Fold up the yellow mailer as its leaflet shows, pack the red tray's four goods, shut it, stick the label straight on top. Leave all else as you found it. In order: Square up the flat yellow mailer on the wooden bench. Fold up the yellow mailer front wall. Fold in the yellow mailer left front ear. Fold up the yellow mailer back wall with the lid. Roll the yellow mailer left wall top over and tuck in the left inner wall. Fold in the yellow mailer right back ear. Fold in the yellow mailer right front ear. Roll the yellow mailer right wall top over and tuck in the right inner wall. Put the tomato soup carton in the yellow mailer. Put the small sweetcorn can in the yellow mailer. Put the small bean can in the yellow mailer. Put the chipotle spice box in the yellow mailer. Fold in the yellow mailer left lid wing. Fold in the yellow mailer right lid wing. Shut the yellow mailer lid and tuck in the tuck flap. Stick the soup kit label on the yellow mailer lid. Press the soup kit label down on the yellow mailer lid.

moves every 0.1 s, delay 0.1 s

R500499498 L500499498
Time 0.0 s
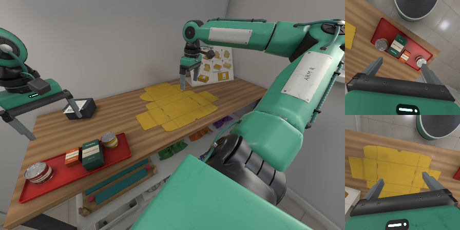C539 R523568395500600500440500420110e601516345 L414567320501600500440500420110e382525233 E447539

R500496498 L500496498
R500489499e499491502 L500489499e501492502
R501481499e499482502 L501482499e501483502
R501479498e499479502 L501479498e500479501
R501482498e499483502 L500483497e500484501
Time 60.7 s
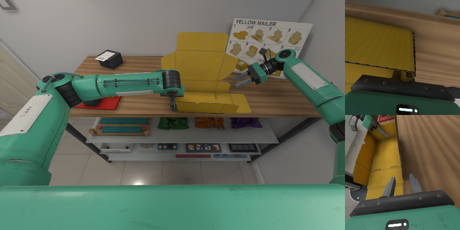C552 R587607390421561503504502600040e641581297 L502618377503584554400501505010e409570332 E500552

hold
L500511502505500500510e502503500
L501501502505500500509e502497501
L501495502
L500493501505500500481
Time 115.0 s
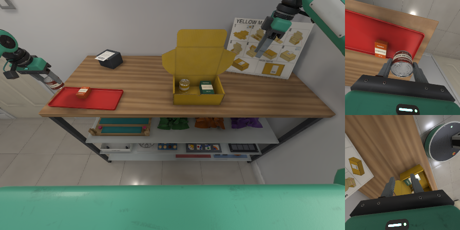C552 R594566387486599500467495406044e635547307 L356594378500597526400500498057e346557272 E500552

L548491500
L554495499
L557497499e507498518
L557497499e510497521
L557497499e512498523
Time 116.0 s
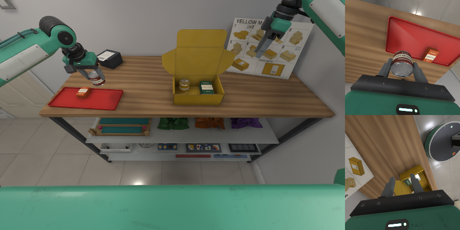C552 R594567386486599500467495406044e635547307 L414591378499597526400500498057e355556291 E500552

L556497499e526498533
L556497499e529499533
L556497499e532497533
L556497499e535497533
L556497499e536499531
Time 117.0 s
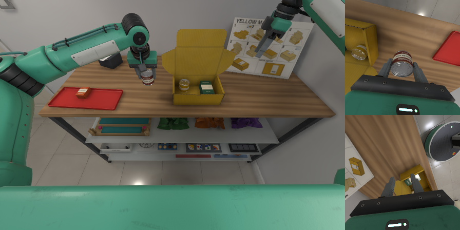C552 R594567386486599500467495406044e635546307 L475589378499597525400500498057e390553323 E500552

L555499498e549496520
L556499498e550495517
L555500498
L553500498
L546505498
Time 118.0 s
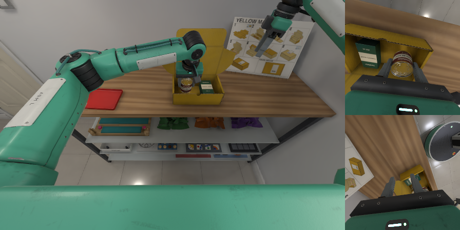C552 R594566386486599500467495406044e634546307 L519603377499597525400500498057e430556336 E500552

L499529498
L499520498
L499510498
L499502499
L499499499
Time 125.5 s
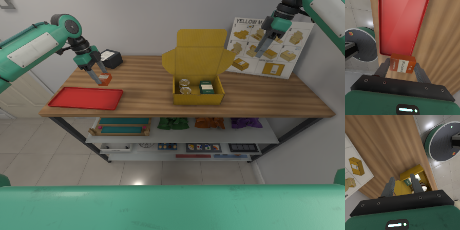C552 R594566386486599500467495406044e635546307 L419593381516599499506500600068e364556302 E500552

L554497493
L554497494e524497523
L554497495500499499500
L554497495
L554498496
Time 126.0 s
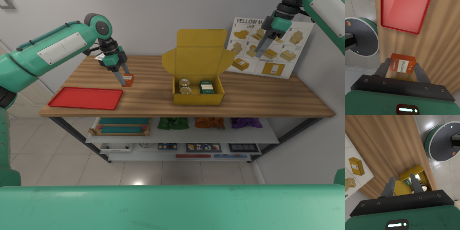C552 R594566386486599500467495406044e635546307 L449592378516599499504500600068e375556313 E500552

L554498498501499500500e535498525
L554499499e538496523
L553499500500499500500e540497522
L553499502500499499500e543498521
L554499503501499499500
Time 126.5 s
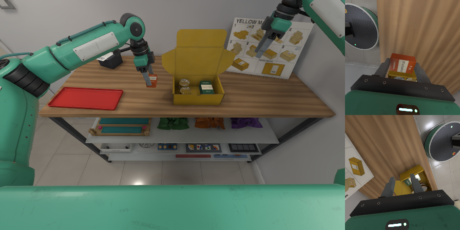C552 R594567386486599500467495406044e635547307 L478592377516599499502500600068e394555325 E500552

L554500503501499500500
L553499503
L553500503501498500500e549496512
L553500503e550497509
L553499503501499499500e552496507
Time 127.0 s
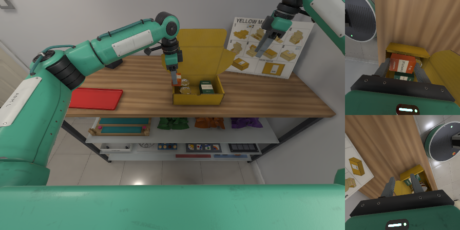C552 R594567386486599500467495406044e635546307 L508592379516599500500500600068e419553334 E500552

L551501503500499499500
L543506502
L531517501
L516528501
L504537499
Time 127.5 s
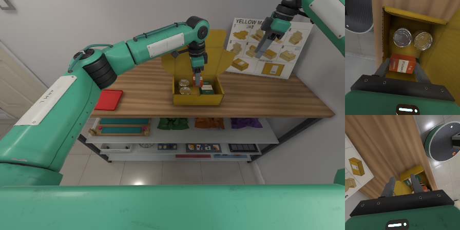C552 R594567386486599500467495406044e634547307 L533596381516599500499500600068e443554336 E500552

L498538499
L498535499e500516499
L499528498e501513499
L499519499
L499510499
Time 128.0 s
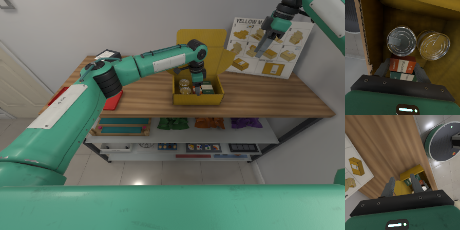C552 R594567386486599500467495406044e635546307 L535615381516599500499500600068e443563336 E500552

hold
hold
hold
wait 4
L499499499501500500510
L499498499501500500508
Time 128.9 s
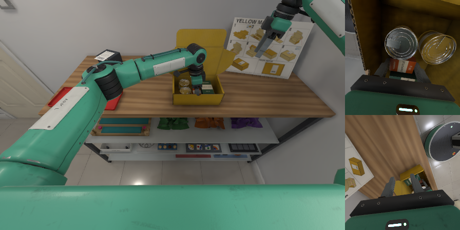C552 R594567386486599500467495406044e635546307 L535618381517599500498500600068e443565335 E500552

L499487499
L498469498
L497457498
L495454498e500476501
L486457496499498500495e490478500
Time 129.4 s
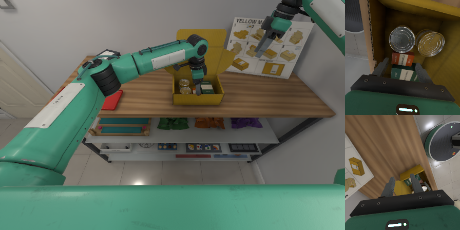C552 R594567386486599500467495406044e635546307 L534607381517599501499499600076e443560336 E500552

L471461494499495500500e475481500
L456464491499492500493
L447466489499491501500
L443467488498491501493
L443466488498491501500e453486490
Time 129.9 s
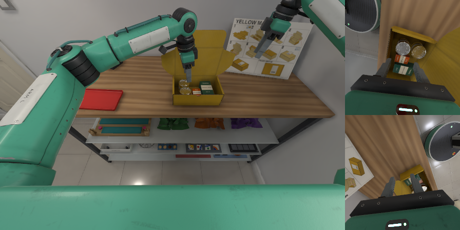C552 R594567386486599500467495406044e635547307 L517587378516599502488500599064e426550335 E500552

L442466488498490501494e455486488
L442466488498490501500e456485485
L442466488497491501493
L442466488497491501500
L455474491498492501500
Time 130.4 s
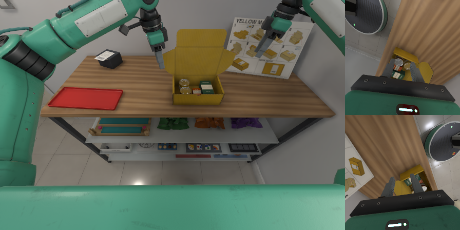C552 R594566386486599500467495406044e635546307 L487568372515599501471503596044e401542327 E500552

L478487495
L495497498
hold
hold
hold
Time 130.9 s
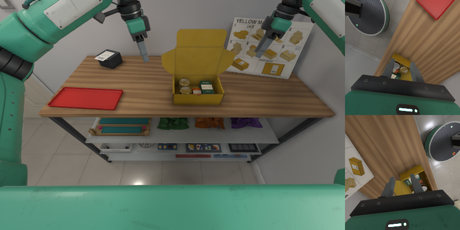C552 R594567386486599500467495406044e635546307 L475561370514599500465504593044e393540323 E500552

hold
L497500498
hold
hold
L499499499
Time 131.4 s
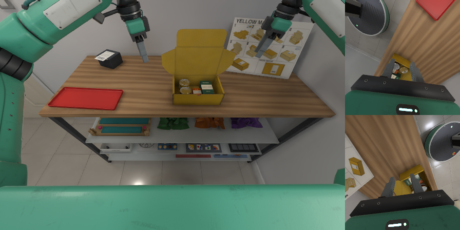C552 R594567386486599500467495406044e635547307 L475562369514599500465504593044e393540323 E500552

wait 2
B500494500
B499480501
B499464502
B498455502
B498456502
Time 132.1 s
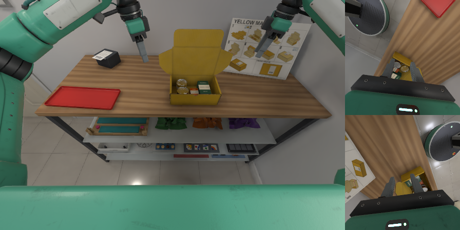C552 R595566386487599500467496406044e637546307 L475562370514599500465505593044e395540323 E500552

B499466502
B500482501
hold
hold
hold
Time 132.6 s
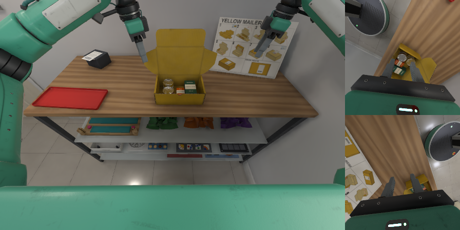C552 R593567386486599500467495406044e633546307 L473562370513599500464504593044e391540323 E500552

hold
hold
hold
hold
R479496507500496500500e487490511 L495500513
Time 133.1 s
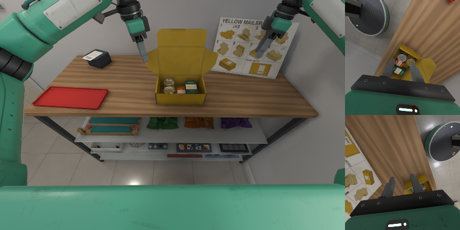C552 R594567386486599500467495406044e635547307 L474562370513599500465504593044e392540323 E500552

R461494515500492501500e475486521 L494500528501501499500
R453494519501491501500e468489527 L494500535
R454495519501491501500 L494500535501501499500
R456494518501491501500 L494499533501501499500
R456493517501491501500 L494499533501501499500
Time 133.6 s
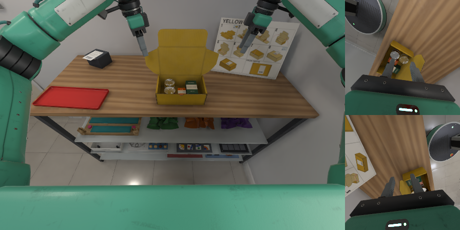C552 R577565394485599498479495402044e623542316 L472562384515599501466505594044e398540326 E500552

R455494518501492501500 L494499533501501499500
R457495517501492501500 L495500531502501499500
R473497510500495501500 L497500519
hold
L500497498
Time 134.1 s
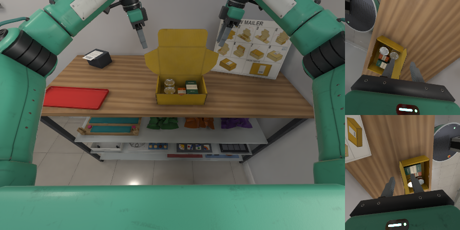C552 R556562403483599496494495400044e605539327 L470563400517599501468504594044e407539329 E500552

R501498497
L500499499
hold
L500500500
L501500500
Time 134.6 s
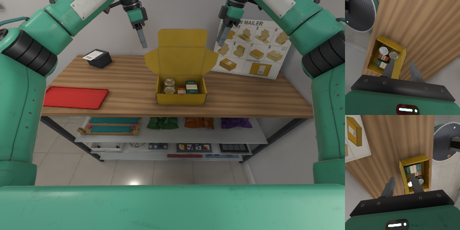C552 R556562403483598497494496400044e604539327 L470562400516599502467503594044e407539329 E500552

hold
L501499499
hold
hold
R498514499501498500493e500505501 L502514501500503499493
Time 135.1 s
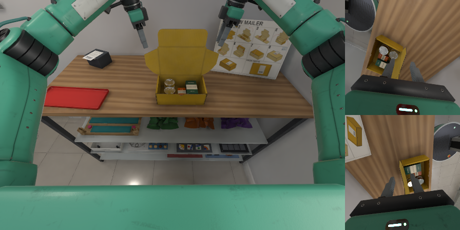C552 R556562403483598497493496400044e604539327 L470562400516599502467503594044e407539329 E500552

R497529499501496501486e503513501 L505529503499507499486e505514504
R497536499500495501500 L506537505499509500500e508516505
R498533499500496500500 L506533505500508500500
R498520498500497500500 L504520501500505500500
L501505499
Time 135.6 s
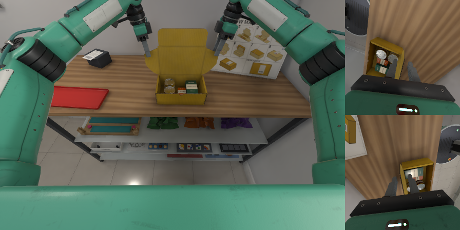C552 R555576404483598496500496400030e607545326 L473576403517599499478505597030e408545330 E500552

hold
R499498498500500500470 L499498498500500500470
hold
hold
hold
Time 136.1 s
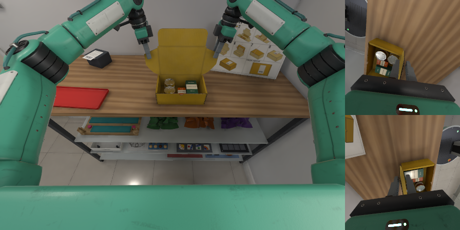C552 R554577403483598496501496400009e607546327 L473577403517599499480505598007e409546331 E500552

R500499498
hold
hold
R499499492501512500500 L501500492502489500500
R498499486502523499500 L502500485505479500500
R497499483503526499500 L504500482505476499500
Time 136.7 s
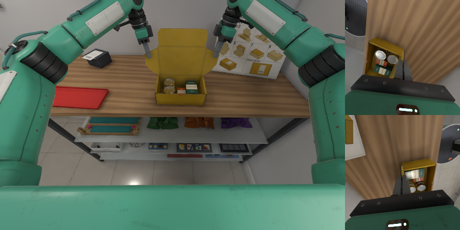C552 R554577402483598498494496400002e609547326 L473577402517599501474503596002e407546330 E500552

R497499484502527500500e516500491 L505501484504477499500
R496499485502527500500e513497492 L506501487504477499500
R495499486502527500500 L506501487504476499500
R494499486502527501500 L507501487504476498500
R493499487503527501500 L507502488504477498500e496499498
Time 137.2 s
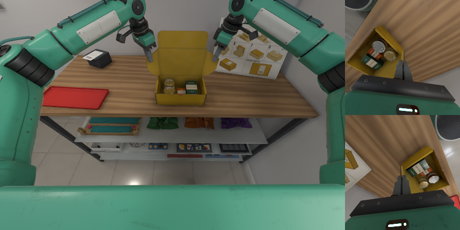C552 R552578395485598513447503415002e619548320 L476578395513598517434496575002e399547327 E500552

R492499487503527501500 L508502489505477497500e498498499
R492500488503527502500 L509502490505476497500e502499501
R491500489503527503500 L509502490505477497500e504500502
R491501490504527504500 L509503490505477497500
R490501490505526504500 L509503491506477496500
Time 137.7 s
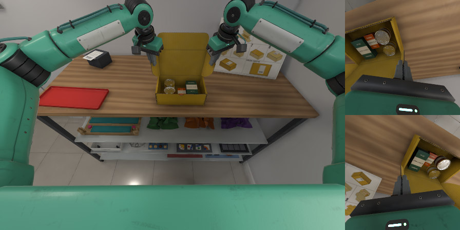C552 R548579389492596527412506452002e623547318 L480579389507596529408495538002e398546326 E500552

R490501490505526504500 L509504492507477496500
R489501491505526505500e496499503 L508504492507477495500
R490502491506525506500e496500503 L508505492508479495500
R492505489511520506500e502504499 L505510488514486496500
R495509486516514505500 L502515485521493498500
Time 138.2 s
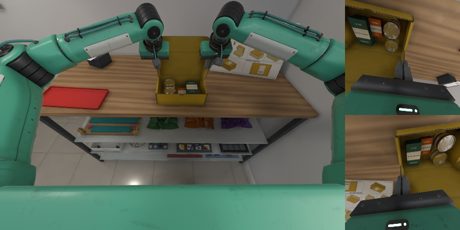C552 R543581384501591540400501499002e622548318 L485582386500591542400502496002e400547328 E500552

R497513483521508503500 L500519483524498499500
R499517483524504501500 L499522484524499500500e489516496
R500520484525501501500 L498524486523500500500e493518497
R500521486525500500500e507514495 L499524489522500500500e496521498
R500523489525500500500 L498526490522499500500
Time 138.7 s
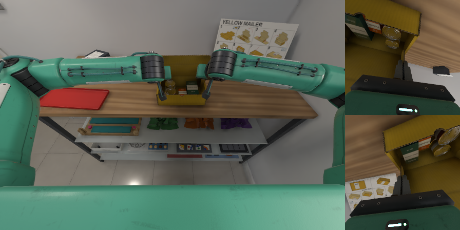C552 R541591377504567574401493511002e628556314 L486591379499563577401508492002e394555326 E500552

R499520492523500500510e504537495 L498524492520500499510
R499513494514500500507 L498516494511500500507
R499504496504499500504 L498505497502500500510
R499498497499499499500 L499498498498500501500
R500497495498499499500 L500497496
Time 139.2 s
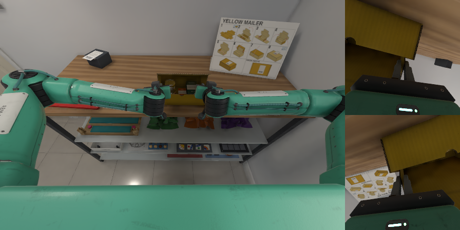C552 R541599374504539592401491508010e630567312 L485599375499539592401510495009e394563325 E500552

R499492487497499499500 L500492487497501501500
R499488478497499499500 L499488477496501501500e499490500
R499485472497499499500e502490499 L499485472497501501500
R500486473496500499500e501489500 L500486473497500501500
R500491483e499493501 L499491484
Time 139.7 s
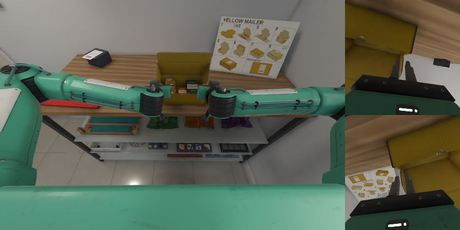C552 R541593365503543590400493507017e631563311 L485594367500544590400507496016e394558325 E500552

L499498495
R499500500500500500500
R499498500
L500499498
hold
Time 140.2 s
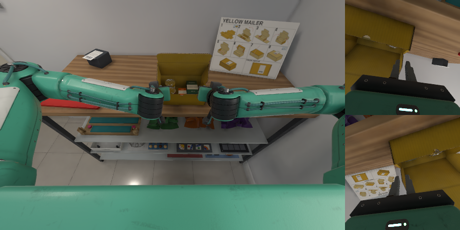C552 R541592361503546589400493507017e631562311 L485592363499545589400507495016e394558325 E500552

R500499499 L500499498
L500498497
R500499499
hold
hold
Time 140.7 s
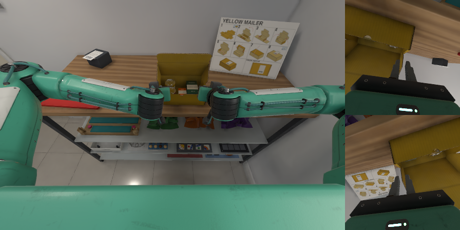C552 R541592361503546589400493507017e631562311 L485592363499545589400507496016e394558326 E500552

R507493498495495493510 L491496500494502488507
R514487497490490487520 L483492500488504476513
R514484496488488485500 L478489498486505471500
R512486496487488484507 L479489498487505470507e445507455
R511486500487487485500 L482490500486505470500
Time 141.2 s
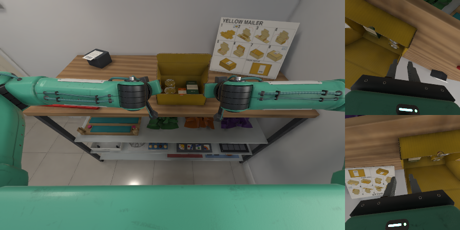C552 R546588361501556583400509495037e637554306 L480589363517555582406534497029e377561315 E500552

R509485503488486487505 L485489501486505470506
R507484504489484489500 L488488502485504472500
R504483505489483490505 L491487503483504473504
R503483507489483490500e501483496 L495486505480505475500
R501484508489483490506 L498486507478506477504
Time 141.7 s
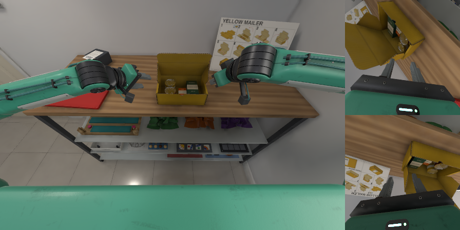C552 R550580362495573568411527464054e642544300 L472583364553556563435575487046e358563294 E500552

R500485507488482490500 L501484509477506478500
R501485507488482490505 L503483510476506478504
R502484506489483490500 L505483509476506478500
R502484506489483490505 L506482509477506478504
R502483506489482490500 L506482509477506478500
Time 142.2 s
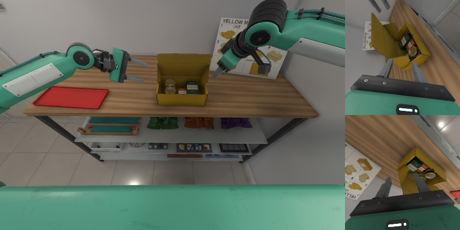C552 R551572367490587547433530432065e639537301 L473575369581548532467584457054e357565293 E500552

R502483507489482490505 L505482509477506478504
R502484506489483490500 L505482509477506478500
R503484506489483490506 L504481510476506478504
R503483506489483490500e479487515 L504480511476506478500
R503484506490484491500e479486513 L504481510479506480500e526532515
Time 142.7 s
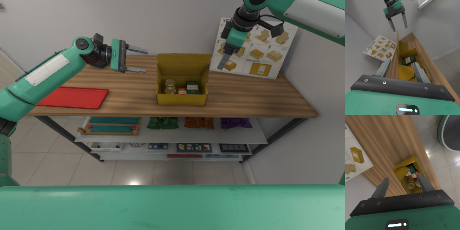C552 R552563371495597525465522409081e631531308 L475566375598519506492566425066e365577300 E500552

R502490503493490495500 L502488506487504488500e520528509
R501496500498497498500 L501496501495501496500e509512504
hold
hold
R500499499500500500500
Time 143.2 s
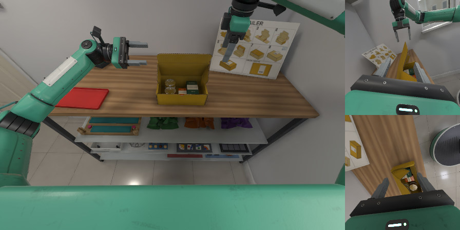C552 R553559372500599514482514403081e625527311 L476561378600501499499550413066e372586303 E500552

hold
L500500500
L501500500
hold
hold
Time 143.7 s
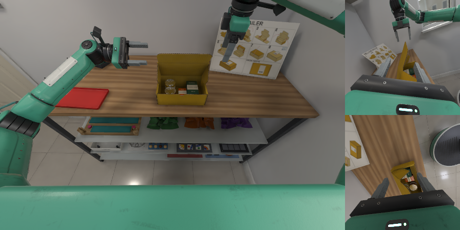C552 R553559372500599514482514403081e625527311 L476561379600501499499550413066e372586304 E500552

hold
L515503491504500500500e509514502
L529506485508500500486e514521503
L536504488506500499500e517515508
L533500495e516504512
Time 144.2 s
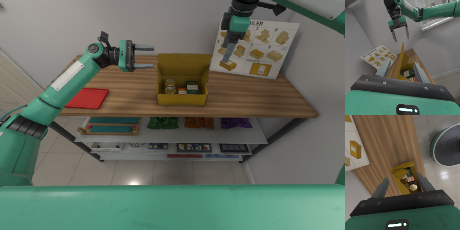C552 R553559372500599514482514403081e625527311 L484563375600501499499556417054e375591304 E500552

L521499498e511501509
L507499498
hold
L498499499500500500460
L499499499500500500460
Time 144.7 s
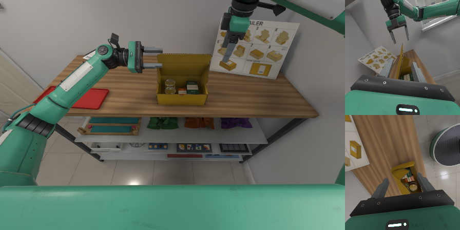C552 R553559372500599514482514403081e625527311 L491563374600500499499556417052e379592307 E500552

L500499499501500500460
L500499499501500500473
hold
hold
hold
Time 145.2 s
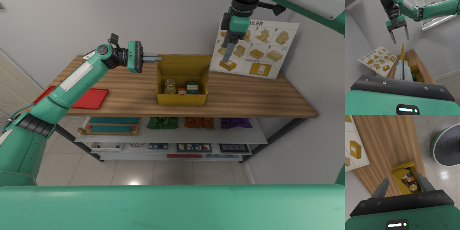C552 R553559372500599514482514403081e625527311 L491563375600500499499557418002e379592307 E500552

hold
R488500499500499500500 L500504494510500500500
R476501498499497500500 L500508489522500500500
R469502498499496500500 L500510487526500500500
R470501499499497500508 L500511488527500500500
R471501499499497500500 L500511490528500499500
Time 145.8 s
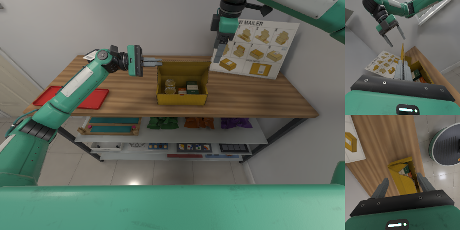C552 R543560372500599513486513402082e620527315 L491566371600500499499579438002e379597305 E500552

R471501498499497499500e476495513 L500512491528501499500
R470502498499497499500e476495512 L500512492527501499500
R470501498499497500500 L501513492527501499500
R471502498498497500500 L501513493528501499500e506515493
R472501498499497500500 L501513495528501500500e507515494
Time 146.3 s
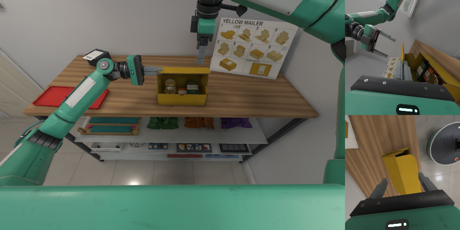C552 R527561372500599511491511401089e607525322 L491573366600500500500599484002e381606300 E500552

R471502498499496500500 L501512496528501500500e509516495
R470502498499496500503 L501513496527501500500e510517495
R472505499499497500500 L501513497527501499500e511516495
R476508499499497500500 L501512498527501499500
R484512499499498500497 L502512500528501500500
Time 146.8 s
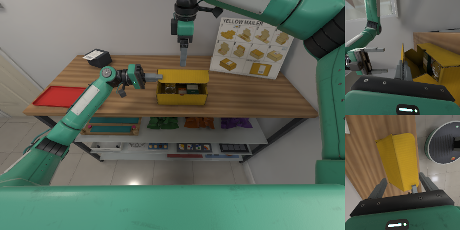C552 R511563372500600508498508400092e594524327 L491581365600499500501594533002e384615296 E500552

R490515500 L502511501528501500500
R496520500 L502511501527501500500
R499523500 L502510501525501500500
R501516500 L502506500516500500500
L502502499506500501500
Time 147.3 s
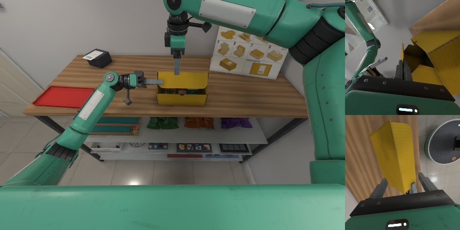C552 R507573373500600507499507400089e590529330 L491587366600499499501569573002e390622293 E500552

hold
hold
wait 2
R502499499
R503499499
hold
